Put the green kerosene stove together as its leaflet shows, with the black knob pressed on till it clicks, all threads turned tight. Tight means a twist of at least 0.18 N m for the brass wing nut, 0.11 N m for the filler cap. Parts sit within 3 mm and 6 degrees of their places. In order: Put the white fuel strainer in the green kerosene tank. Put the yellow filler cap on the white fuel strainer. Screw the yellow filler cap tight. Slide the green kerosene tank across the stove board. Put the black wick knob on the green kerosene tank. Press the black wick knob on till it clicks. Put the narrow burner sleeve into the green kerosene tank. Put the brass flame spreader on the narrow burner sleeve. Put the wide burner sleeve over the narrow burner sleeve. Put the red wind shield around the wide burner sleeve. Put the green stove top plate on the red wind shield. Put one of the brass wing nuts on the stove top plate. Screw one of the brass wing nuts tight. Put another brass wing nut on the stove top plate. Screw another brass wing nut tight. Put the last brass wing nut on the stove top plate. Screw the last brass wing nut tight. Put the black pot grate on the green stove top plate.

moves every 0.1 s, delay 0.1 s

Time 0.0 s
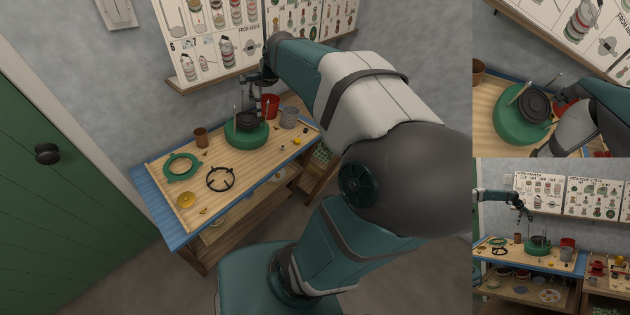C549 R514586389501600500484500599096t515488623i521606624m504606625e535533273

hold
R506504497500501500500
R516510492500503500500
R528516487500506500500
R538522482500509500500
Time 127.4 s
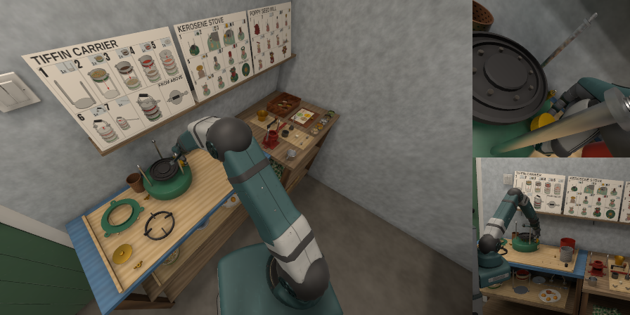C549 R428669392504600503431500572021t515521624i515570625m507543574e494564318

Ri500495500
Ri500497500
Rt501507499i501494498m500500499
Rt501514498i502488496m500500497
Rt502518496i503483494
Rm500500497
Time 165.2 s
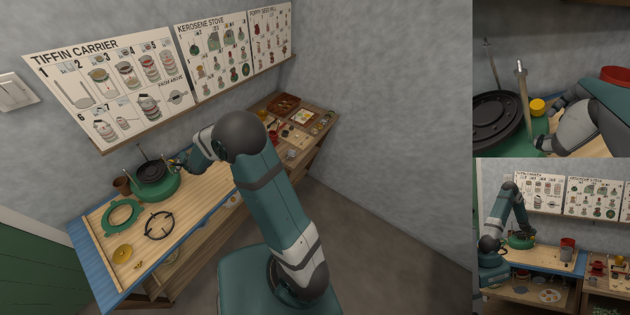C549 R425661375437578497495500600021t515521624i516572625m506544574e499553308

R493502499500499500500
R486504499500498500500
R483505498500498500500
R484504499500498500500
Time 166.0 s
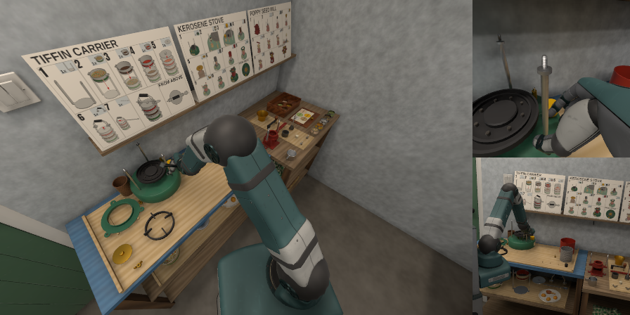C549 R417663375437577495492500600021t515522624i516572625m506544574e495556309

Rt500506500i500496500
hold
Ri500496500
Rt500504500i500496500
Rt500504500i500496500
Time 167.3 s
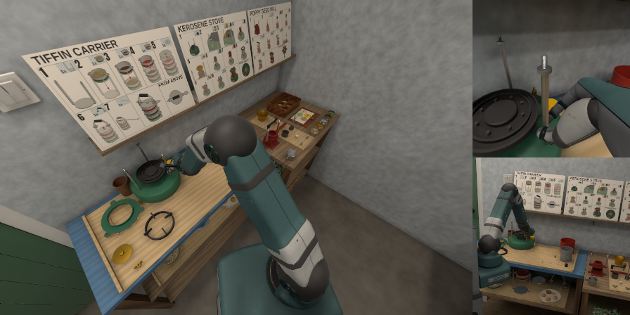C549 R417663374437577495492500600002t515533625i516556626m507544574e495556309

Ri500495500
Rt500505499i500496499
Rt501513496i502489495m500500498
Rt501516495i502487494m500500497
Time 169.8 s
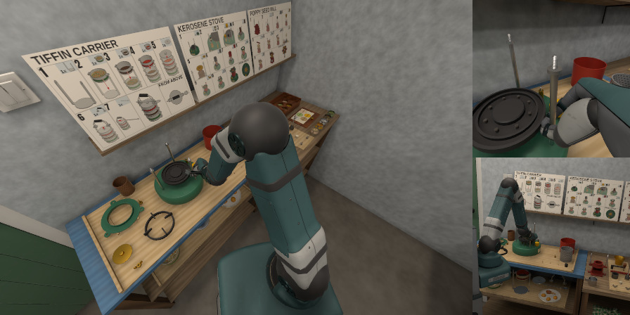C549 R448663368437577503504500600000t513540622i517549624m507545563e508547305

R524500495500504500500
R524500495500504500500
R524500494500504500500t504515494i503484493
R524500494500504500500
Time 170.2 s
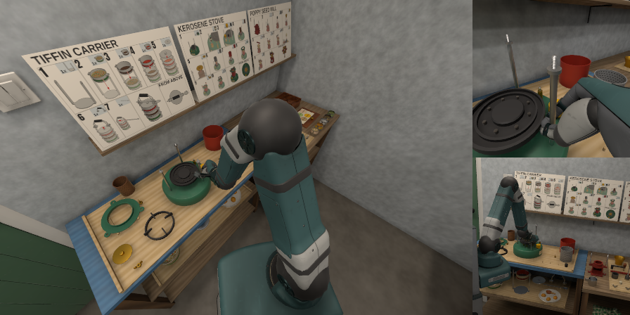C549 R458663366437577506510500600000t513540623i517549624m507545563e512545303

R523500495500503500500t504516494
R520500496500503499500
R512500497
R505500499
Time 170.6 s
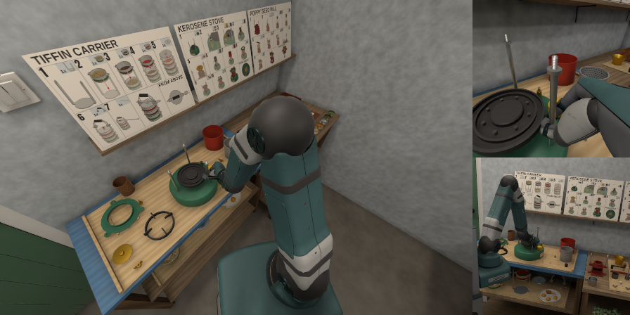C549 R465663364437578509514500599000t513540623i517549624m507545563e515543302

Rt504514495i503486494
Rt504515494i503484493
Rt503513496i502488495
Rt501504498i501496498
Rt500499500i500501500
Rt500497500i500503500
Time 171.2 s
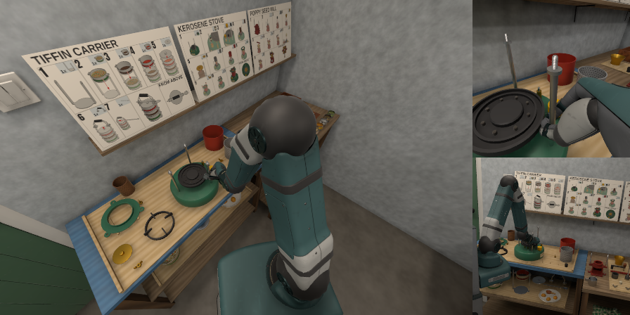C549 R465663364438578509514500599000t513539623i517550625m507545563e515543302

Rt500495500i499505500
Rt501484500i498519500m500499505
Rt501486501i498520501m500499504
Rt502489501m500499508
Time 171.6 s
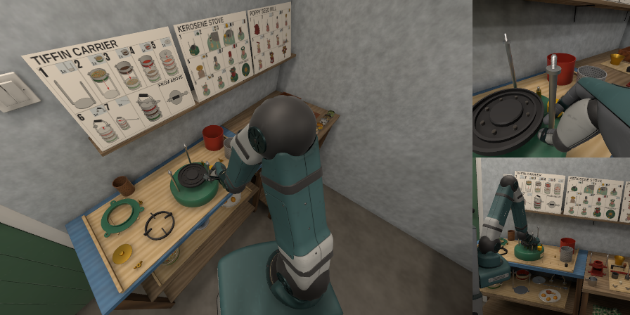C549 R465663364438578509514500599013t514526624i515565625m507544566e515543302

Rm500500504
Rt501498500i500503500m500501504
Ri500501500m500500502
Rm500500502
Rm499500502
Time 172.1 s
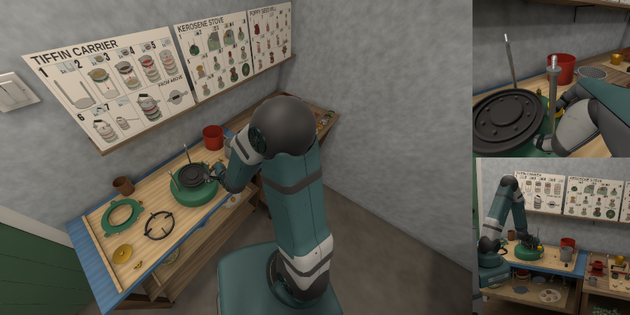C549 R465663364438578509514500599021t515522624i515572625m506544572e515543302

Rm499500502
Rm500500502
hold
Rm500500501
R502499500t500497500i500502500
R510497500500502500500
R519496502500504500500t500498500
R525499506501503496500
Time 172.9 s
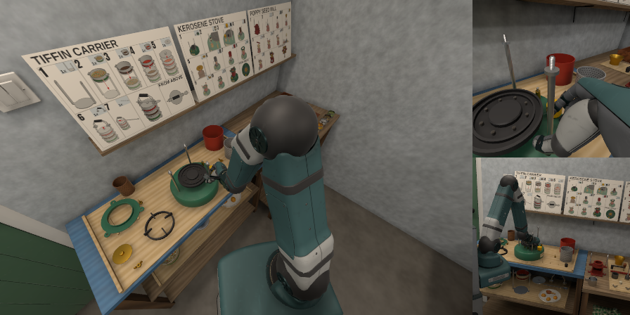C549 R468662364438578510516500599024t515520624i515574625m506544574e517542301

R529503512502500491500
R535509520503497484500
R542514526504494479500
R545517530504492477500
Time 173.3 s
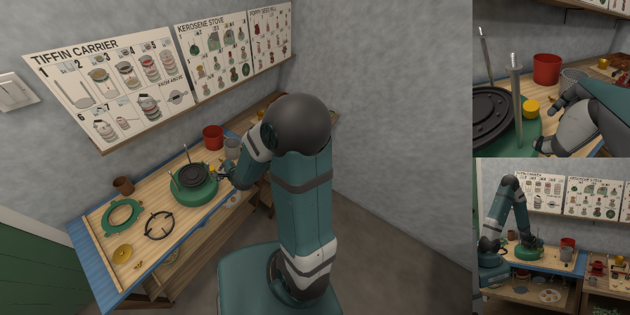C549 R481665370451586512514494599024t515520624i515574625m506544574e521543304

R544517532503491477500
R541516537501489476500
R538515542500487476500
R532514547500485477500
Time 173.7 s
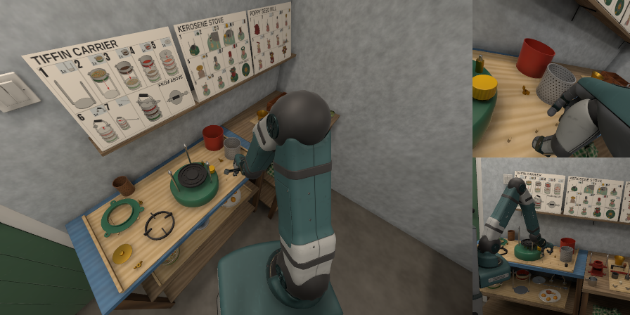C549 R499673385481598510495489599024t515520624i515574625m506544574e525547314

R528513549500484478500
R524511548499484480500
R521510545499485482500
R516508535499487486500
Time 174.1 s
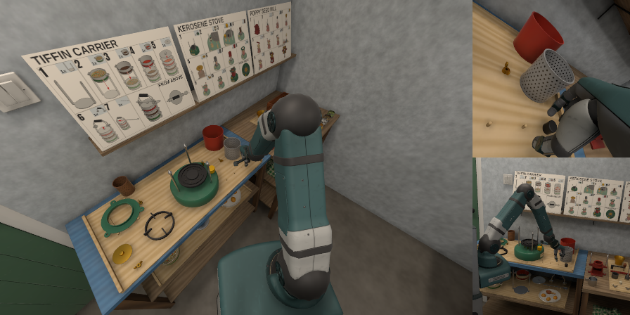C549 R510678404509599508470495595024t515520624i515574625m506544574e527556325

R511506524500491491500
R506502512500496496500
hold
hold
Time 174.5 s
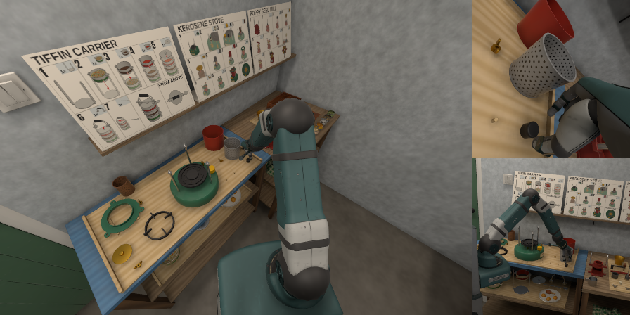C549 R515680413519598508460500592024t515520624i515574625m506544574e527560329

hold
R500508498501499500500
R500516496
R499520497
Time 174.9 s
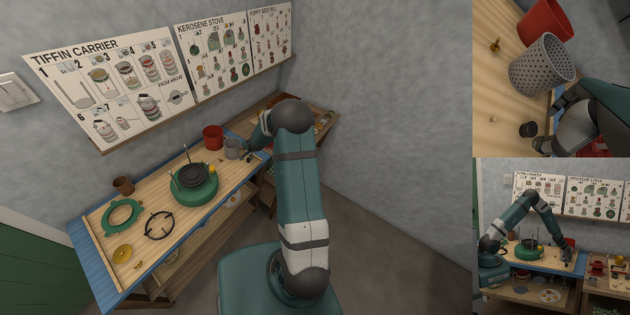C549 R515682413520598509459500591024t515520624i515574625m506544574e527561330

R499517499500500500500
R500510499
hold
hold
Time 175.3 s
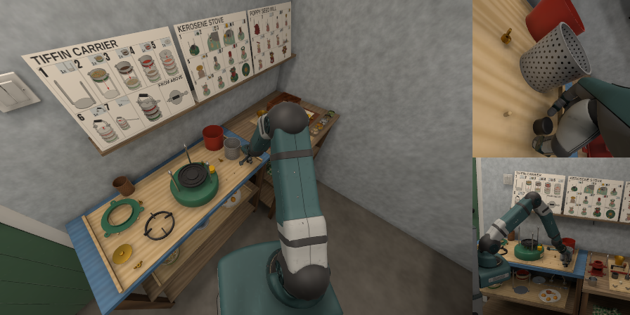C549 R515688412520598509459500591024t515520624i515574625m506544574e527564332

hold
Rt500505500i500495500
hold
Rt500505500i500495500
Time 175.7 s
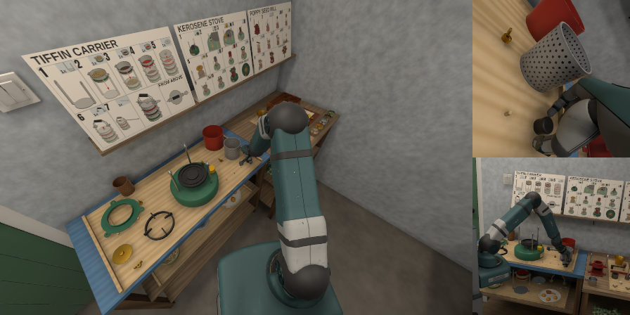C549 R515688412520598509459500591020t515523624i515571626m506544574e527564332

Rt500504500i500495500
Rt500504500i500495500
Rt500504500i500494500
Rt500504500i500494500
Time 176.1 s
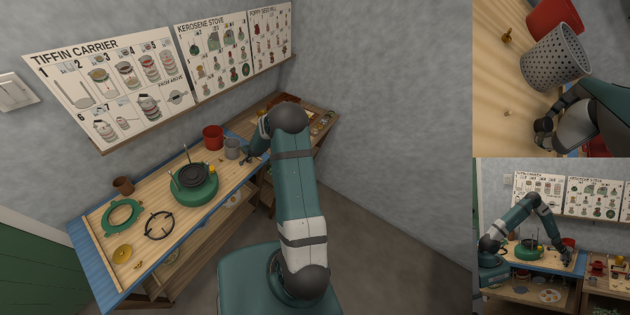C549 R515688412520598509459500591012t515527624i515565626m506544574e527564332

Rt500504500i500494500
Rt500503499i500495498
Rt501510497i502489496m500500498
Rt502517495i503484494m500500497
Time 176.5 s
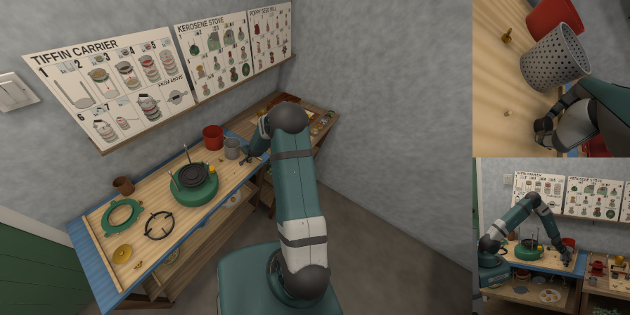C549 R515688412520598509459500591010t515528624i515562625m506544574e527564332

Rt502519494i503484494
Ri502483494m500500497
Rm500500497
Rm500500497
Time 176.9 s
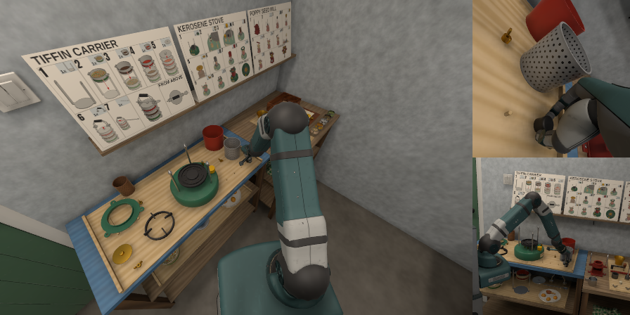C549 R515688412520598509459500591009t515529624i515562625m506544570e527564332

Rt501512497i502489497m500500497
Rt500507498i501493498m500500497
R500498500m500500497
R500489499m500500497
R499479497m500500497
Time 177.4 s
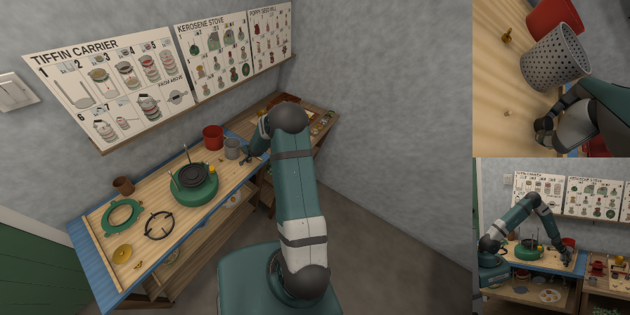C549 R515687412520598509459500591010t515528624i515563625m506544566e527562331

R495468489500499500500
R490462481500497500500
R482460476500495500500t500509498i501491498m500501499
R473463475499494500500t501511497i502490497
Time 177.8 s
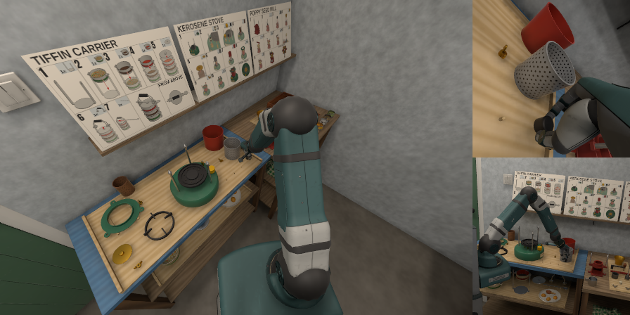C549 R512674407519598510457499590010t515529624i515563625m506544564e526552320

R462472479499491500500t501513497i502488496
R452482484499489500500t501514496i502486495
R446489488499489500500t501516496i502485495
R444491490499489500500t502518495i503483494
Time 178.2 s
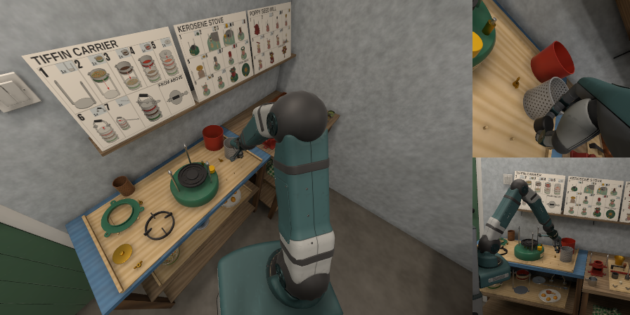C549 R495663399518598512445500584010t515529624i515562625m506545563e522547312

R443492489500489500500
R442492489500489501500
R443492489500489501500
R445493489500490500500
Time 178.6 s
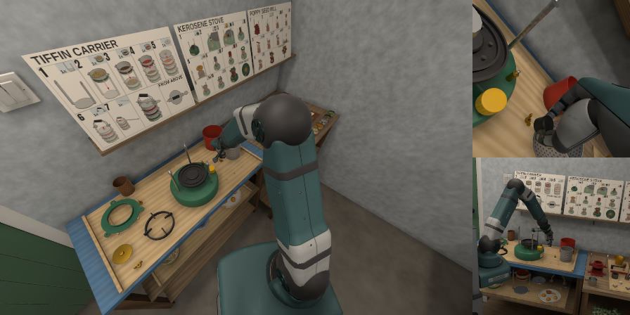C549 R472659395516598515432500574009t515529624i516562625m506545563e514548310

R452495491500491500500
R462498492500493500500
R477504495t501515496i502486496
R489510497500499501500t501509498i501491498
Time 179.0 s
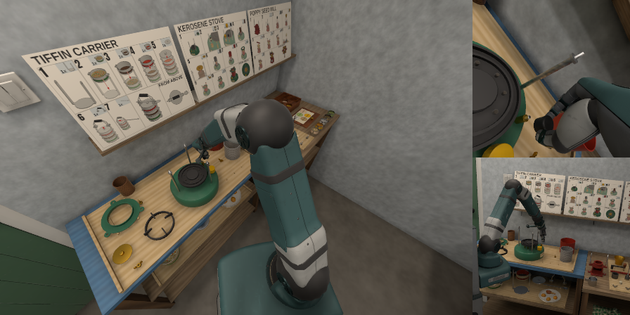C549 R455658391515598516424500565009t515529624i516562625m506545563e508550310

R496509499t501507498i501493498
hold
Rt500507498
Ri501492498
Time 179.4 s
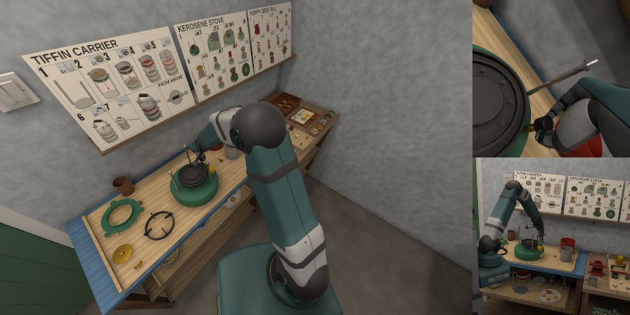C549 R453661391514598516424500565010t515529624i516563625m506545563e507551311

hold
R501500500499502501500
R502500500498504502500
R502501500498503501500
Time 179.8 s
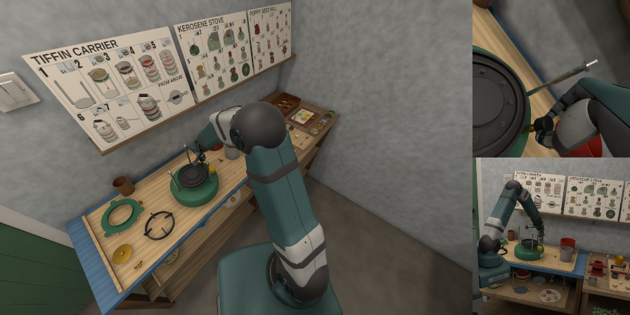C549 R453661391513598515425500566010t515529624i515563625m506545563e507551311

R501503500
R500505500
R500507500
R500508500
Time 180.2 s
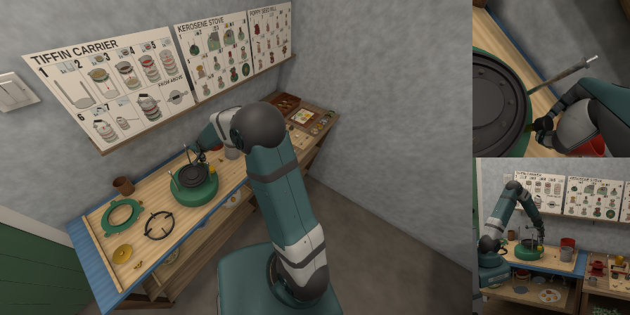C549 R453662391513598514426500568010t515529624i515563625m506545563e507552312

R501507500
R501504500
hold
hold
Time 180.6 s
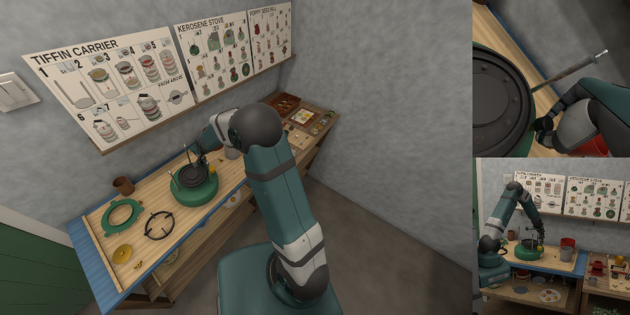C549 R454665391513598514426500568010t515529624i515563625m506545563e506552313

Rt501506499i501494498
Rt500502500i500498500
R500500500t500499500i500501500
Rt500497500i500503500
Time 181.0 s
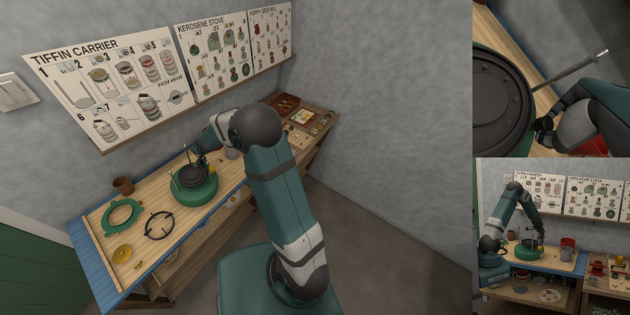C549 R454665391513598514426500568011t515529624i515564626m506545563e506552313

Rt500495500i500505500
Rt500492500i500509500m500498503
Rt500495500i500506500m500499506
hold
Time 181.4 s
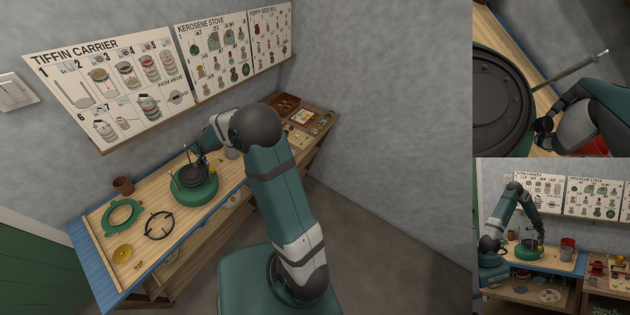C549 R453665391513598514426500568020t515522624i515571626m506544564e506552313

Rm500500506
Rm500500506
hold
hold
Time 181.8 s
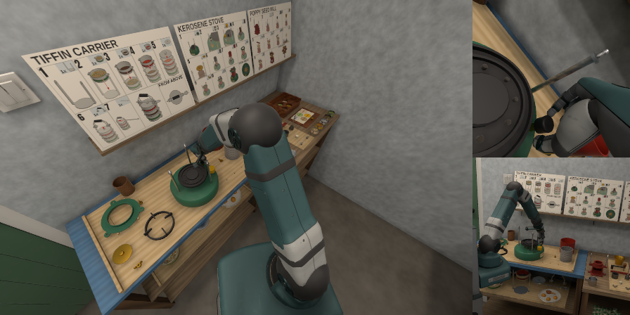C549 R453665391513598514426500568022t515521624i515572626m506544572e506552313

R500491500499502501500
R500482501498504502500m500500501
R499484501497507504500
R499492501496509505500
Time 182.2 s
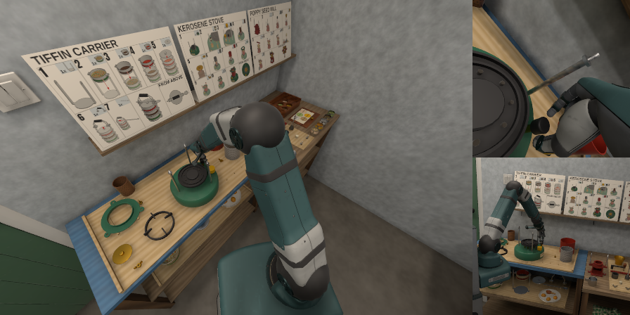C549 R453660391511599511429500570022t515521624i515572626m506544574e508551311

R499497502497506503500
hold
hold
hold
